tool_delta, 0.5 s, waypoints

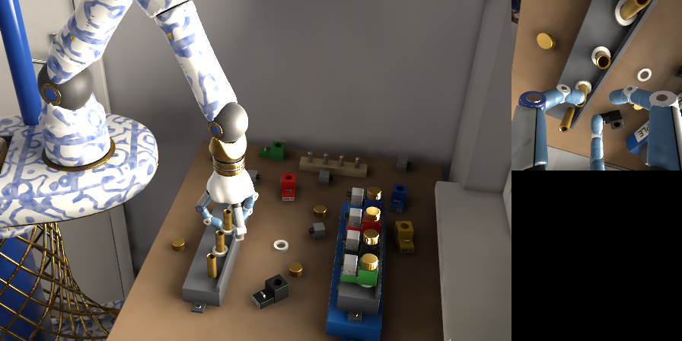R -50 843 989, 1 100 0, 98 -1 -20, 40, tips 0 -28 133, 24 14 132, -24 14 133. Base. Camera 1758, 0 58 82, 100 0 0

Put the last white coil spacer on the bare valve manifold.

R567593554500500500501t500500500i500500500m500501500 B500500500
